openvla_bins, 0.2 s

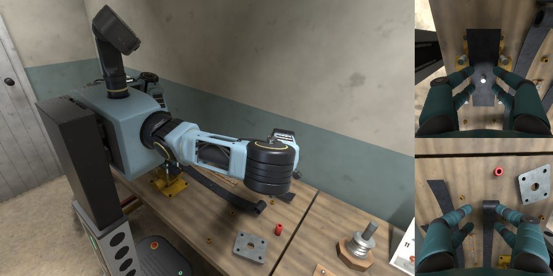R 241 192 806, -2 85 53, -66 38 -64, 38, tips 19 -27 131, 19 27 131, -19 27 131, -19 -27 131. L -183 116 967, -2 85 53, 66 -39 65, 30, tips 19 22 131, 19 -24 131, -19 -24 132, -19 23 132. Base. Camera 740, 2 -85 -52

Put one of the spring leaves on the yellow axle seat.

128 128 128 128 128 128 86 128 128 128 128 128 128 128 128 128 128 128 128 127 140 136 128 128 128 35 128 128 128 128 128 128 128 128 128 128 128 128 128 128 128
